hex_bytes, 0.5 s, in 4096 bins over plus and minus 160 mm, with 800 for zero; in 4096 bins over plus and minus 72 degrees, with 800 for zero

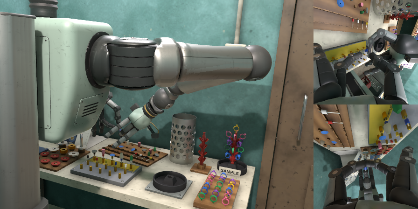R -114 377 1108, -66 70 27, -38 -1 -92, 0, tips 0 -8 129, 23 91 138, 0 4 131, -23 91 138. L -146 337 1124, 60 76 -24, 67 -64 -37, 16, tips 0 17 145, 23 -101 130, 0 -16 146, -23 -103 129. Base. Camera 500, 1 22 98, 100 -5 0

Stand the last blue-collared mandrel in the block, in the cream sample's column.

800800800800800800FFF8008008008008008008008008008008008007F37FB88D800800800E09800800800800800800800800800800800800800800800
